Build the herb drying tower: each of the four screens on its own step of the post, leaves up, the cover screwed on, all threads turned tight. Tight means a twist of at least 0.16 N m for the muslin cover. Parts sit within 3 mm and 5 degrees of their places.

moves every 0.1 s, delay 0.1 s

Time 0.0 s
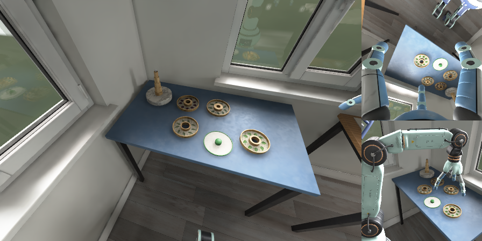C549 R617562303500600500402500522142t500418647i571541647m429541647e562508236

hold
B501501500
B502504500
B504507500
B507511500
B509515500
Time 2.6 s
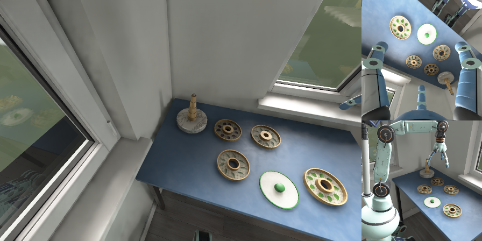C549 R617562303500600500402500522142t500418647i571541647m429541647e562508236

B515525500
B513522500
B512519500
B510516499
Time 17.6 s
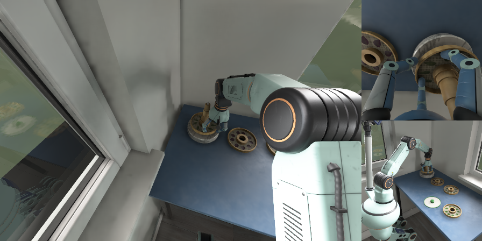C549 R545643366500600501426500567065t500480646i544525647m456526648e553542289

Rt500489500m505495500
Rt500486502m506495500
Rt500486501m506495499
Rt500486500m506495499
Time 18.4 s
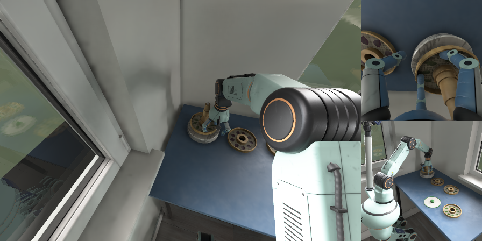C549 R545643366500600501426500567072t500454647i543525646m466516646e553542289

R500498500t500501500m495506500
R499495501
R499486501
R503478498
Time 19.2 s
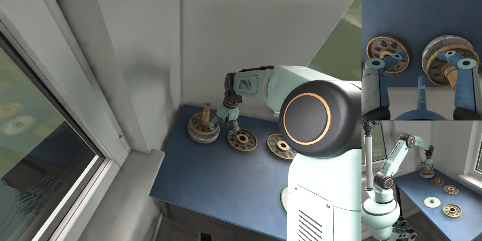C549 R556634358500600501431500573074t500456647i539523646m461522646e558533281

R544503466499508500500
R544503466499509500500
R543503466500509500500
R544503466500508499500
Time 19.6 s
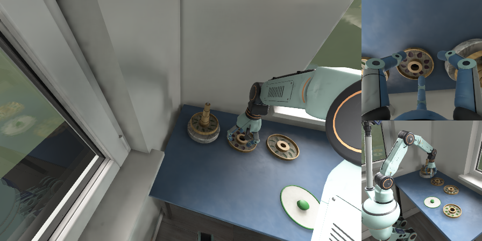C549 R575636344499600501441499581074t500456647i539523646m461522646e565526272

R544503466499508499500
R543503467499508500500
R543503467500508500500
R543503467500509499500
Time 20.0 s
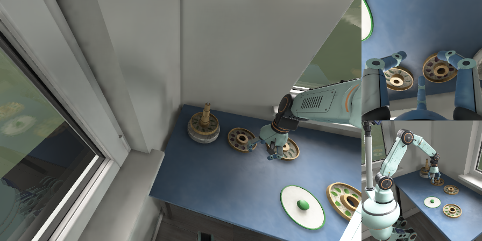C549 R597638328499600501453499588074t500456647i539523646m461522646e571522265

R543502467499509499500
R544503467499508499500
R544504467499508500500
R543503467499508500500
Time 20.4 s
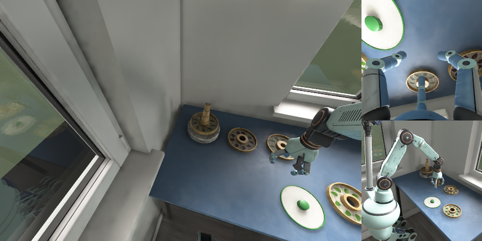C549 R615639315499600500463499593074t500456647i539523646m461522646e577521260

R543503466500508499500
R543503466500508499500
R543503467499509499500
R543504467499509499500
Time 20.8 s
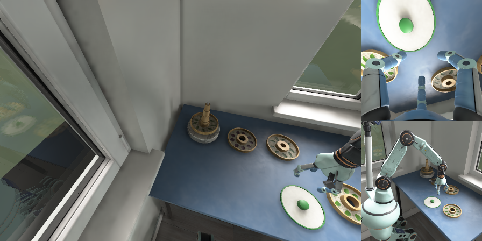C549 R634640301499600500476499597074t500456647i539523646m461522646e585521257

R543504468500508499500
R543503467500508499500
R544504466499508500500
R543507467499508500500
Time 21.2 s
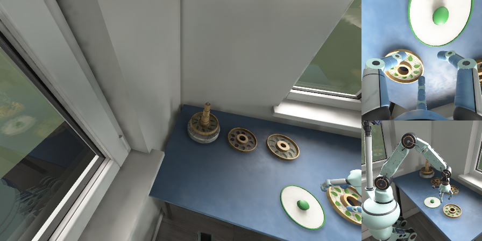C549 R653642287499600501488499599074t500456647i539523646m461522646e595525254

R541510469499508499500
R537512473500507499500
R528514479500505499500
R519514485
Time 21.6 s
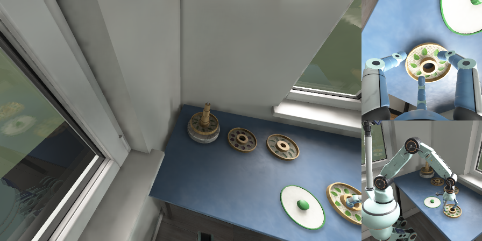C549 R669647275499600500498500600074t500456647i539523646m461522646e606530252

R510508492
hold
hold
hold
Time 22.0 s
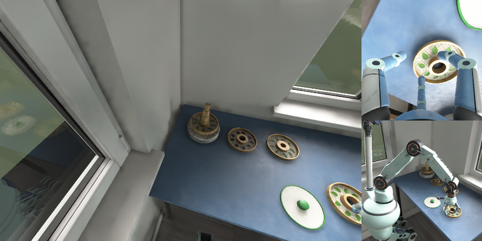C549 R672649273500600500498500600074t500456647i539523646m461522646e608532251

hold
R502510501
R503519501
R503521500
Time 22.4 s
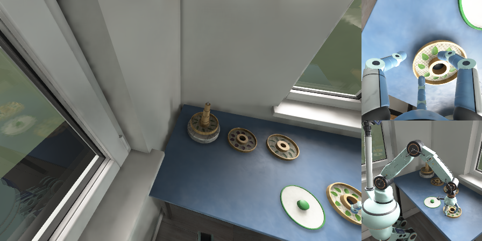C549 R673653273500600500498500600074t500456647i539523646m461522646e610534252

R501516500
R500510500
R500503500
hold
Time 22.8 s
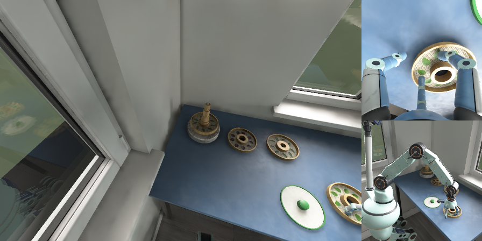C549 R673658273500600500498500600074t500456647i539523646m461522646e612537253

hold
Rt500510500i511506500m490506500
Rt500506503i513507500m487508500
Rt500508503i513507500m487508500
Rt500510502i509505500m491506500
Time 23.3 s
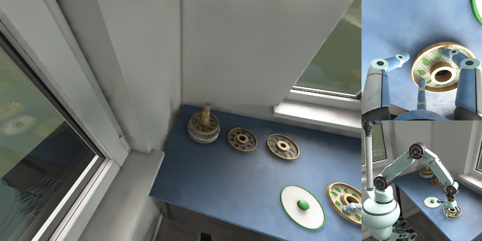C549 R673658273500600500498500600086t500462649i550529647m450529647e612536253

Rt500514499i506504500m493504500
Rt500515498m496502500
Rt500515497
Rt500514497
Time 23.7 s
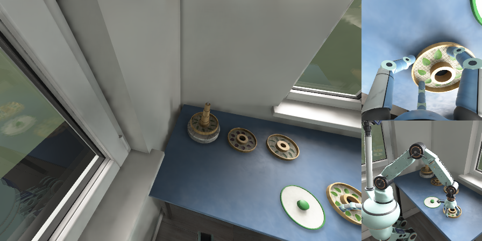C549 R673657273500600500498500600084t500480648i556533647m444532647e612536253

Rt500514496
Rt500513497i502499500m498499500
Rt500513496i505497499m497498499
Rt500514495i507495499m495495499
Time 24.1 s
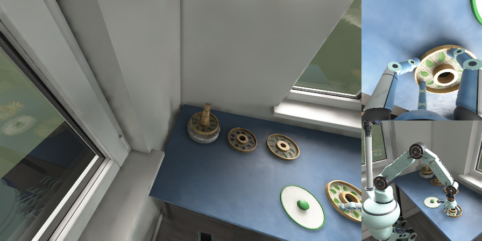C549 R673658273500600500498500600078t500489647i554535647m446535647e612536253

Rt500515494i509493499m492493499
Rt500514494i509494499m491494499
hold
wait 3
R500498500
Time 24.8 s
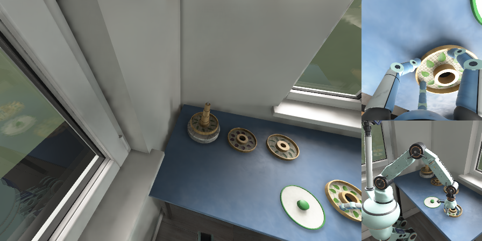C549 R673657273500600500498500600077t500490648i554535646m447535646e612536253

R500489500
R498478502
R489472509500497500500
R479470516500494500500
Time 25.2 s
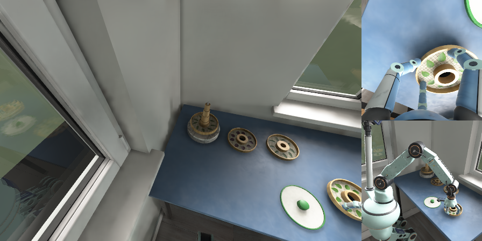C549 R671649275500600500496500600076t500490648i554535646m447535646e607532252

R469474523500493500500
R462478529500493501500
R459481532500492501500
R459481532500492500500
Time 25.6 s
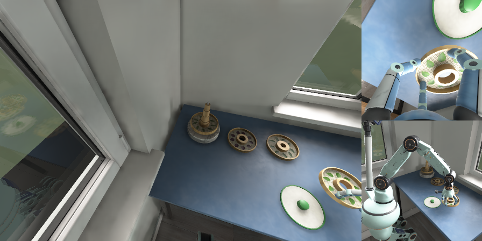C549 R658640284500600500487500599076t500490648i554535646m447535646e595524253

R459481531500492500500
R459481531500492501500
R459481531500492501500
R460481531501492501500
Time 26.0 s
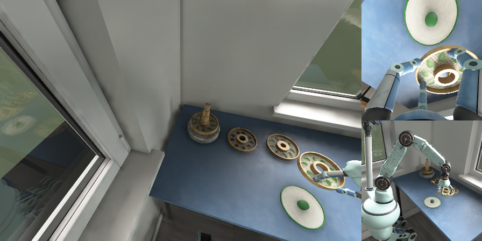C549 R639632298501600499475501597076t500490648i554535646m447535646e582519254

R460481531501492501500
R459480532500492501500
R460481531500492501500
R460481532501492501500
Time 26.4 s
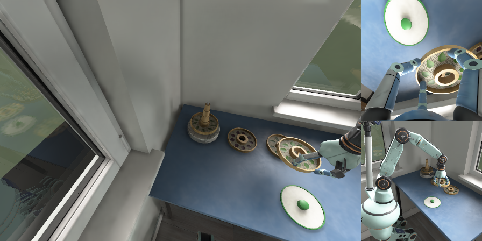C549 R621623311501600499463501593076t500490648i554535646m447535646e574516253

R460482531501493501500
R459481532501493501500
R460481531500492501500
R459481531500492501500
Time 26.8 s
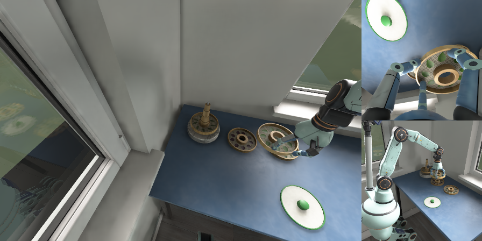C549 R603615324501600500453500588076t500490648i554535646m447535646e568515254

R460482531500492501500
R460482531500492501500
R459482532501492501500
R459484532501492501500
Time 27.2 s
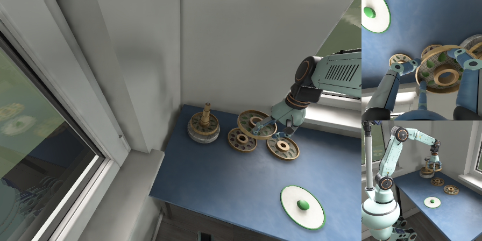C549 R585607337500600499442501582076t500490648i554535646m447535646e564517259

R458486532500492500500
R458489533500492500500
R457492533501492501500
R457494533501493501500
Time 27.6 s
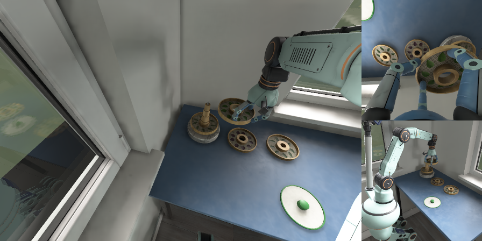C549 R566601351501600499433501574076t500490648i554535646m447535646e560522268

R460497531501493501500
R464500528501494501500
R472502521500496501500
R480502514
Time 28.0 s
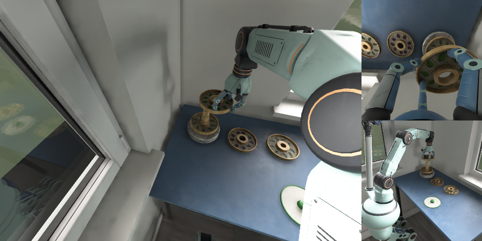C549 R549600364500600500426501567076t500490648i554535646m447535646e554531279

R490501508501500500500
hold
R500499500
hold
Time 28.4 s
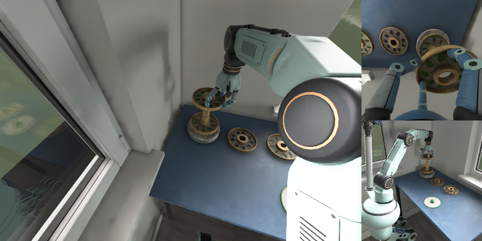C549 R545601366501600500426500567076t500490648i554535646m447535646e553532280

hold
R501510499
R501520499500500501500
R501526499
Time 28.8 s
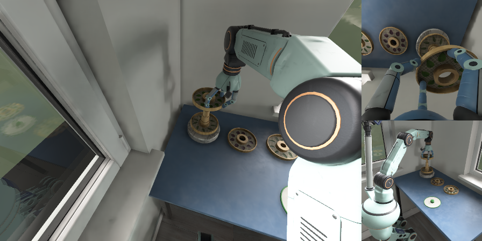C549 R545604366500600500426500567076t500490648i554535646m447535646e553532281

R500529500
R500530500
R500529499
R500526499
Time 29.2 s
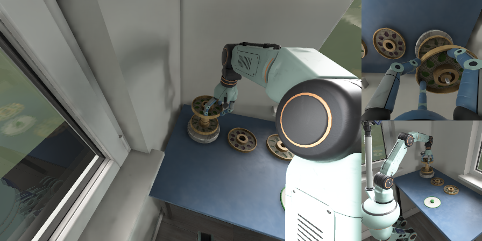C549 R545618366500600500426500567076t500490648i554535646m447535647e553534283

R500520500
R500511500
hold
R500500500
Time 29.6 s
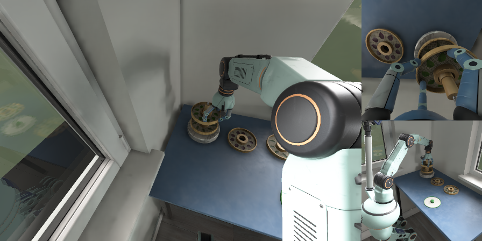C549 R545623366500600500426500567076t500490648i554535647m447535647e553536284

R500500500
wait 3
R500501500
R501502501
R501503500
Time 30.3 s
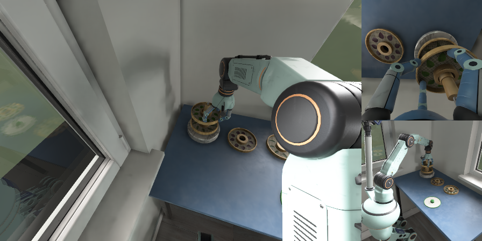C549 R545624366500600500426500567076t500490648i554535647m447535647e553536284

R500503500
R500504500
R500505500
R500499500
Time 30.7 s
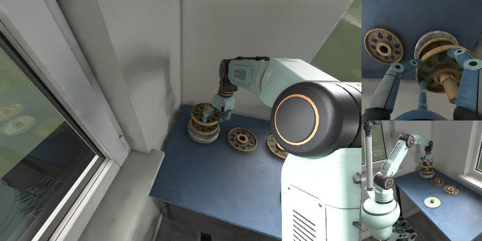C549 R545625366500600500426500567076t500490648i554535647m447535646e553536284

hold
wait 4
R500500500
R500501501
hold
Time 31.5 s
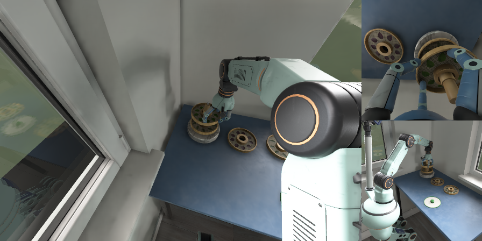C549 R545625366500600500426500567076t500490648i554535647m447535647e553536284

hold
R499500501
hold
R499501500
R499501499
hold
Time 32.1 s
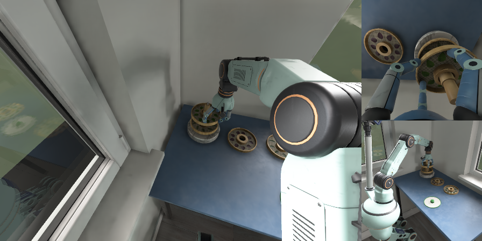C549 R545625366500600500426500567076t500490648i554535647m447535647e553536284

R500500500
R501500500
hold
R501499501
hold
R500500501
